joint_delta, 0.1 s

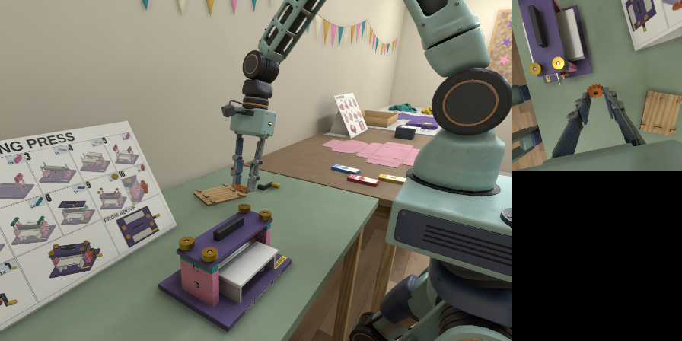R joints 2 27 5 117 18 38 -105, 454 76 932, -1 22 -97, 100 5 0, 31. Torso joints 385. Base. Camera 43 638 1203, 53 -79 -33, -83 -56 3

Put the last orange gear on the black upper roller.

R626497565535604524355469 B500500500
